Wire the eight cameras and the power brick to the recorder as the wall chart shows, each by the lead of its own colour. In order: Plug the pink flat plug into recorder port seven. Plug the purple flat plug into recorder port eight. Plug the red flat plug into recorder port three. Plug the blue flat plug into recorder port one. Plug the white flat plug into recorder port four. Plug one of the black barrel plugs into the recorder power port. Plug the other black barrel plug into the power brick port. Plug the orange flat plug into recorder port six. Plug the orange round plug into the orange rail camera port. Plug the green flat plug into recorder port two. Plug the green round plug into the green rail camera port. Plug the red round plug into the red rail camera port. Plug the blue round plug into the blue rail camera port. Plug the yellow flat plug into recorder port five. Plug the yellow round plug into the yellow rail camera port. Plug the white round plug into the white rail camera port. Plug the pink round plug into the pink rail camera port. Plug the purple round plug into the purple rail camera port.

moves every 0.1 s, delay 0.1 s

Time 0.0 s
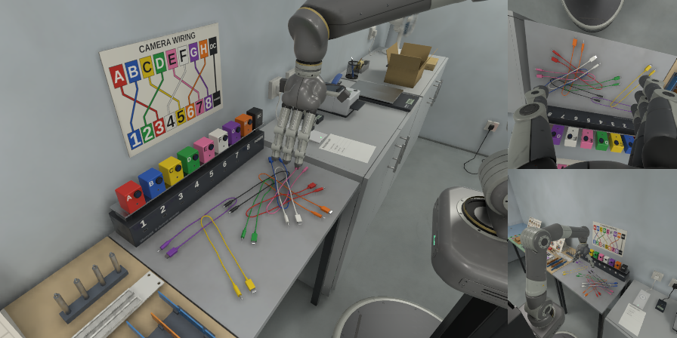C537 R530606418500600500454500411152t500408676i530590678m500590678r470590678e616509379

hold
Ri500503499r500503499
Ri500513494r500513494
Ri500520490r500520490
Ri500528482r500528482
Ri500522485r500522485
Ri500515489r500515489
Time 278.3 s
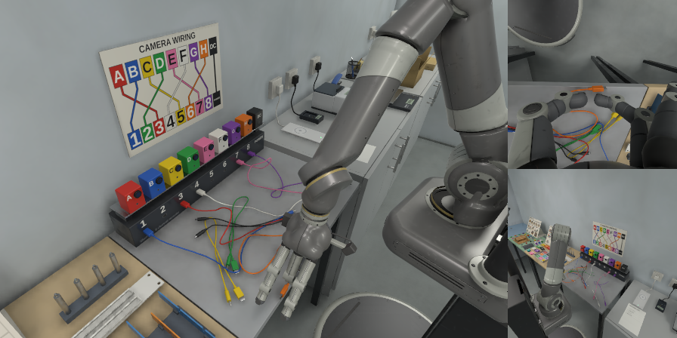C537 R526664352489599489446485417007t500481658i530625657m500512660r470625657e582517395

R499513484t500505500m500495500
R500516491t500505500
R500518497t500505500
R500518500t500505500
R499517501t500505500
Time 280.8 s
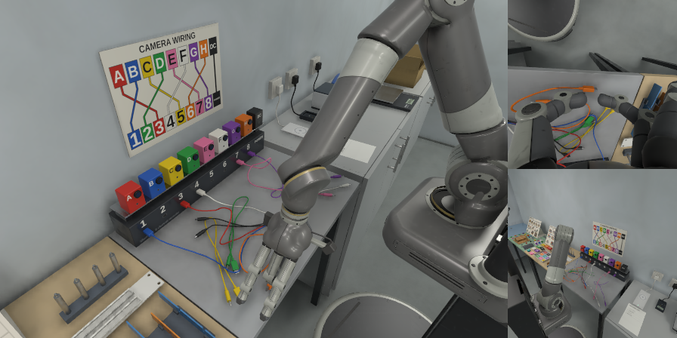C537 R515661355488599489446485417017t500479658i530625657m500519660r470623658e578520399

hold
Rt500501500m500499500r500501500
hold
hold
R495503503t500505500m500495500
R490506507501501500500m500495500
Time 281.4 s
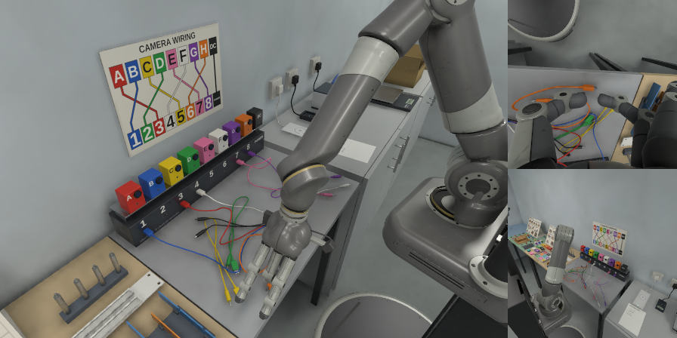C537 R515661355489599489446485417016t500479658i530625657m500519660r470625657e578520400

R486509510502502499500t500505500m500495500
R485510510502503499500t500504500m500494500
R486512509501503499500t500504500m500495500
R488513508501502500500t500504500m500494500
R493515505t500504500
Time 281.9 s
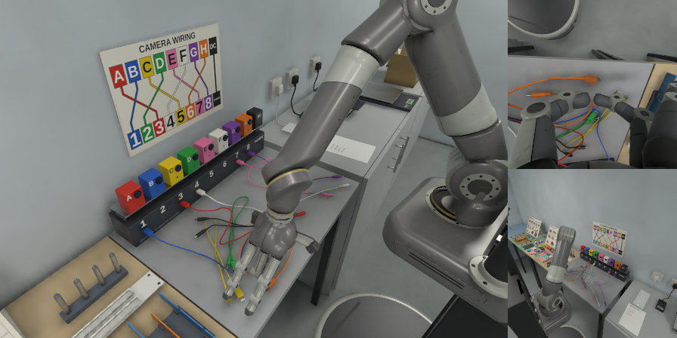C537 R507667360490599492442488419002t500485658i530625657m500510661r470625657e570525401

R499516501t500504500m500497500
R502515499t500500499m500499499
R504514497500500500500t500502498i500498502m500496497r500498502
R507509495i500496504m500495497r500495504
R510504494i500494505r500494505
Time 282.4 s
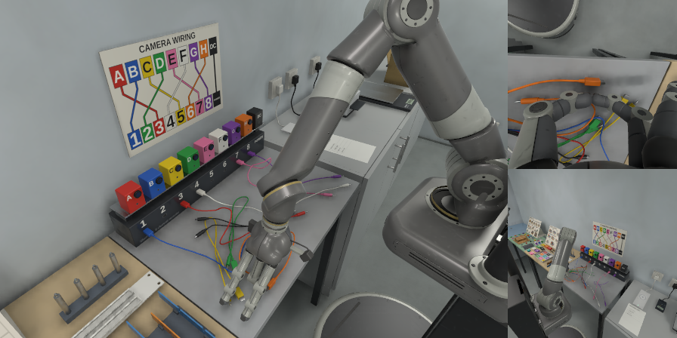C537 R507675360490599492442488419000t500488658i530624658m500508660r470624658e565529399

R511501493i500495504r500495504
R510500492i500496503r500494505
R509500493i500495504r500494505
R508500494i500495504
R505498496i500495504r500499501
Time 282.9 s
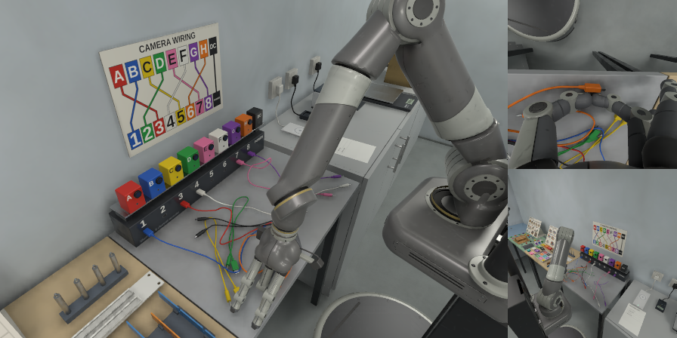C537 R512676357490599492442488419000t500488658i530616664m500507660r470615665e566527395

R502495499t500501499i500497502m500497499r500501499
R500490500t500500499i500502498m500500499r500504497
R500484500t500497500i500508494m500504500r500505496
R500478500t500491500i500512491m500512500r500510492
R501474500t500491501r500509492
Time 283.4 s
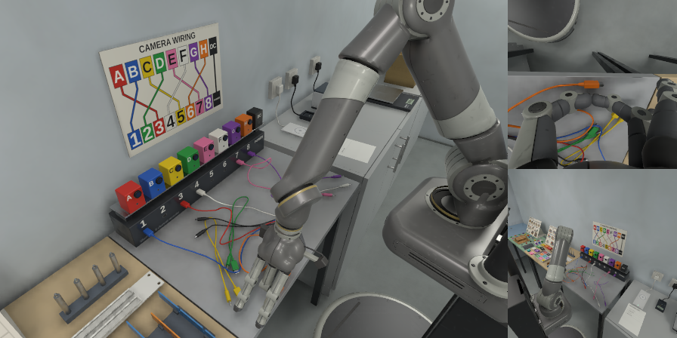C537 R513670356490599492442488419000t500486657i530618663m500509660r470618663e571523396

R500474500t500493500r500505496
R500479500t500498500m500503500r500504496
R500488500i500501499
Rr500502498
hold
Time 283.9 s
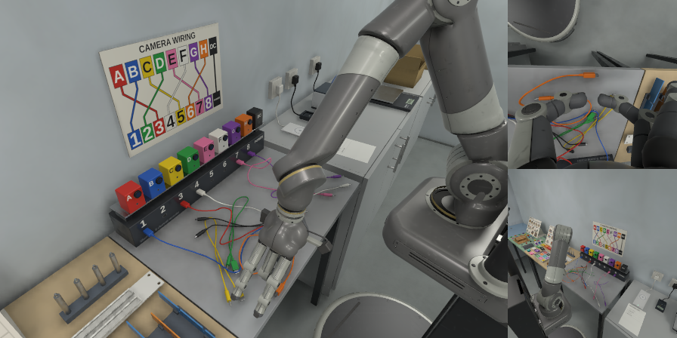C537 R514660356490599492442488419016t500479658i530624657m500519660r470624657e578519397

hold
hold
R504503498t500504500m500496500
R508507495t500505500m500495500
R511510491
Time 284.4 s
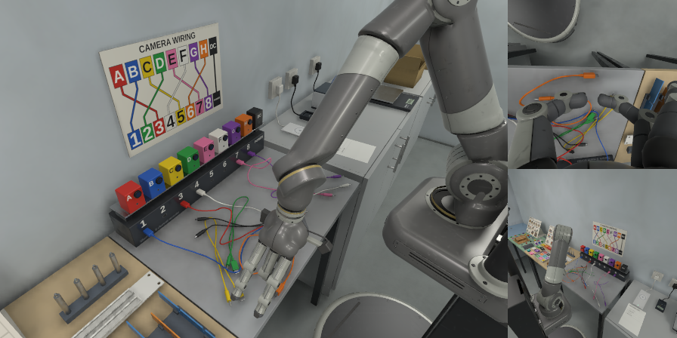C537 R515661355490599492442488420013t500481658i530624657m500517660r470625657e578519396

R512511489499500501500t500504500m500495500
R514512489t500503500m500495500
R514513491t500503500m500495500
R511516493t500504500m500495500
R506518495t500504500m500496500
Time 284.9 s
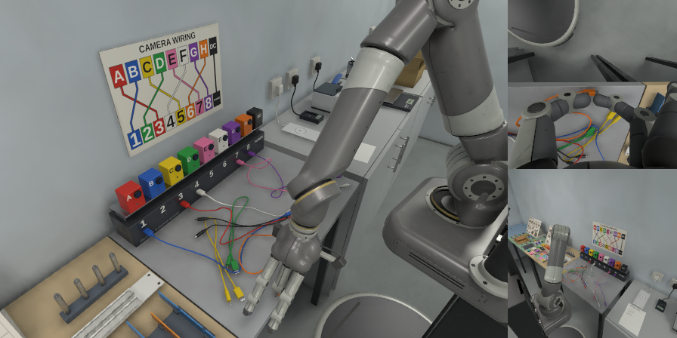C537 R522668350489599492442487420001t500486658i530624657m500510660r470625657e575520392

R502519498t500504500
R500518500t500500499m500498499
R499516501t500501499i500495504m500496498r500495504
R499512501i500493506r500493506
R497507502t500502499i500493506r500493506
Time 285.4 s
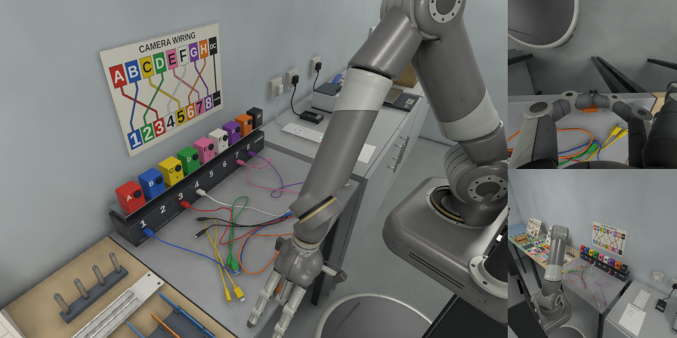C537 R522678349490599491442487420000t500488658i530622659m500508660r470623658e567525388

R495502504i500493506r500492506
R495500505i500493505r500493505
R495499504i500495503r500494504e499502508
R495498503r500496503
R495497504i500498501
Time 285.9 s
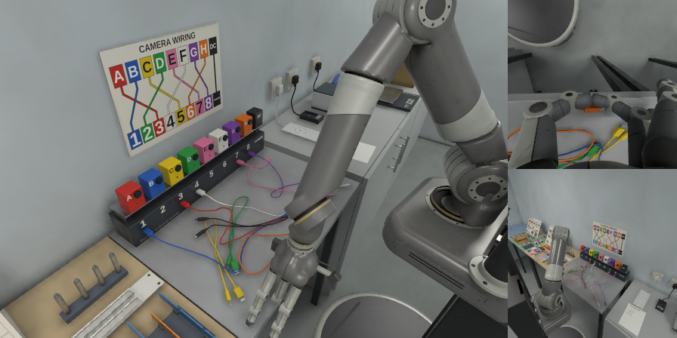C537 R520679351490599492442487420000t500488658i530612667m500508660r470613666e566526391

R496496503
R497496503
R496496503i500499501
R495497503
R495497504t500501499
